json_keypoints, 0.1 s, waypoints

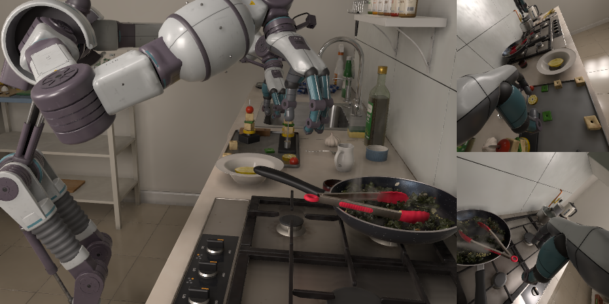R 627 -656 269, -3 -1 -100, 25 -97 1, 76, tips 21 10 153, 30 106 155, 5 106 155. L 715 -67 123, -7 -4 -100, -15 99 -3, 24, tips 24 -27 133, 25 -89 135, 8 -55 93. Base. Camera 355 -1470 480, 14 94 -32, 99 -15 0
{"right": {"points": [630.5, -654.0, 389.1, 615.3, -609.1, 268.8, 639.0, -702.5, 269.5], "thumb": [21.5, 9.6, 153.3], "index": [29.6, 106.1, 154.7], "middle": [5.3, 106.5, 154.5]}, "left": {"points": [722.7, -62.4, 242.6, 711.5, -45.1, 122.3, 717.9, -89.1, 123.6], "thumb": [24.0, -27.0, 133.1], "index": [24.9, -89.1, 135.3], "middle": [8.0, -54.6, 92.6]}, "base": [0.0, 0.0, 0.000]}

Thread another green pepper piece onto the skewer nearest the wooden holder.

{"right": {"points": [631.2, -653.4, 389.1, 615.4, -608.7, 268.8, 639.3, -702.0, 269.6], "thumb": [21.5, 9.7, 153.3], "index": [29.9, 106.7, 154.7], "middle": [5.4, 105.7, 154.7]}, "left": {"points": [722.3, -62.3, 223.0, 709.8, -45.5, 102.8, 719.4, -88.7, 103.9], "thumb": [24.0, -27.1, 133.2], "index": [24.7, -89.1, 134.9], "middle": [8.9, -54.6, 92.4]}, "base": [0.4, -0.1, 0.001]}
